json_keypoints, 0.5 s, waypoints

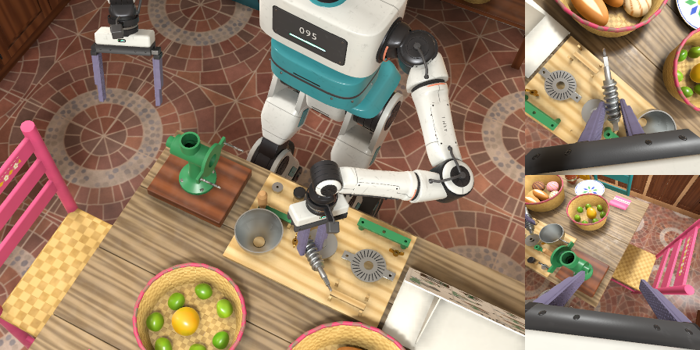R 477 -292 279, 43 25 -87, 44 -90 -5, 128. L 506 239 108, 20 2 -98, 80 -58 15, 35. Base. Camera 1127 524 1664, -41 -27 -87, -55 84 -1
{"right": {"points": [426.1, -323.1, 383.4, 444.9, -226.0, 282.9, 509.6, -358.9, 275.6]}, "left": {"points": [482.1, 235.6, 226.1, 527.6, 222.7, 112.5, 483.9, 254.3, 104.5]}, "base": [0.0, 0.0, 0.000]}

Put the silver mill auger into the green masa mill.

{"right": {"points": [425.6, -323.1, 383.6, 444.5, -226.0, 283.0, 509.1, -359.0, 275.8]}, "left": {"points": [457.4, 200.7, 257.2, 495.5, 183.1, 142.5, 481.3, 225.2, 140.0]}, "base": [-0.1, 0.0, 0.000]}
